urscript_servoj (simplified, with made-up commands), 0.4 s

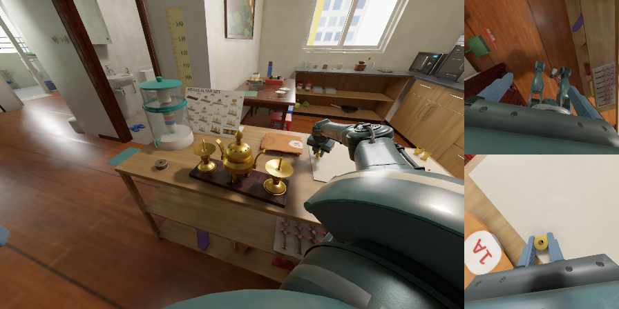R joints 72 73 -102 33 -91 51 53, 358 -826 37, 5 -47 -88, -100 -9 0, 23. L joints 107 43 -64 119 -59 115 -94, 314 160 355, 0 0 -100, 0 -100 0, 110. Torso joints 335. Base. Head -37 36. Camera 99 -53 519, 65 -49 -59, -60 -80 0
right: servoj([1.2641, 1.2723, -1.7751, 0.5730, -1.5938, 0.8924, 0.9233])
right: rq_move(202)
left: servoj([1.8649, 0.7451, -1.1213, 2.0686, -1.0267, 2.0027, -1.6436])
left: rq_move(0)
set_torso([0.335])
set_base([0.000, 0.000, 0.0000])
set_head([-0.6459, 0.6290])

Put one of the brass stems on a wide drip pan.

right: servoj([1.3720, 1.3355, -1.7697, 0.6686, -1.6908, 0.9702, 0.9512])
right: rq_move(216)
left: servoj([1.8648, 0.7463, -1.1208, 2.0696, -1.0263, 2.0025, -1.6436])
set_head([-0.6437, 0.6292])
